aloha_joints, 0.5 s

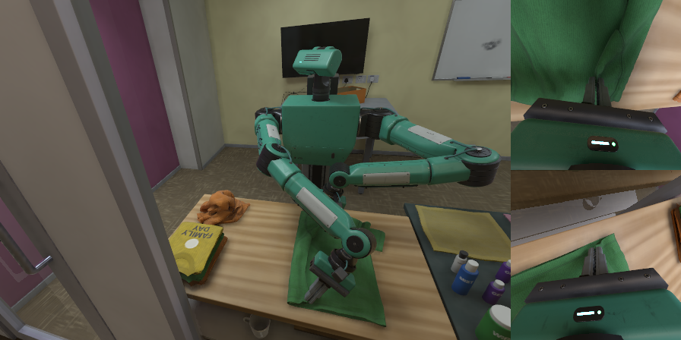R joints 89 -15 -116 40 -106 89 -116, 757 29 823, 32 -53 -79, -19 -85 49, 3. L joints 89 34 -100 124 -98 67 -89, 434 40 831, 1 -25 -97, 0 -97 25, 5. Torso joints 542. Base. Camera 1184 41 1458, -83 -28 -48, -28 96 -7
[1.548, 0.590, -1.746, 2.163, -1.707, 1.177, -1.559, 0.04, 1.561, -0.253, -2.018, 0.705, -1.844, 1.556, -2.032, 0.02, 0.542, 0.000, 0.000, 0.000]

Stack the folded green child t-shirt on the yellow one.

[1.543, 0.624, -1.744, 2.177, -1.705, 1.166, -1.580, 0.06, 1.556, -0.265, -2.018, 0.686, -1.842, 1.559, -2.035, 0.04, 0.542, 0.000, 0.000, 0.000]
